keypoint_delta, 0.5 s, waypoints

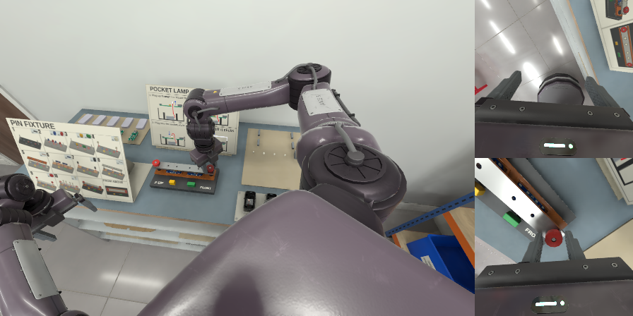R -107 587 412, 0 100 0, 72 0 70, 38. L -514 574 192, 0 100 0, 65 0 76, 110. Base. Head -49 52. Camera 680, 0 79 62, 100 0 0

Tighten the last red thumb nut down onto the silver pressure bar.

R499499500559501485442501514 L500500500500500500500500500 B500500500
